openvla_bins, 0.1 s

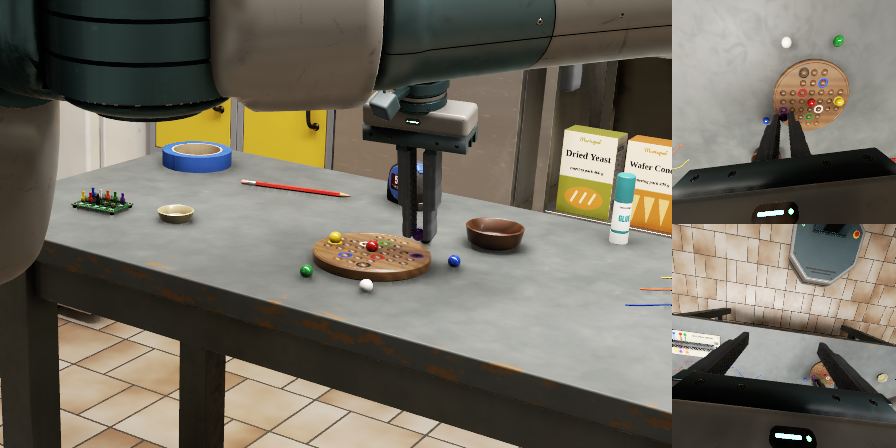R 143 -141 999, -5 95 30, -86 -20 48, 128. L 104 3 1390, 4 88 48, -92 -16 36, 15. Camera 467, 5 -95 -30

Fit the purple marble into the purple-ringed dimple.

128 128 128 128 128 128 255 129 130 129 128 134 130 24
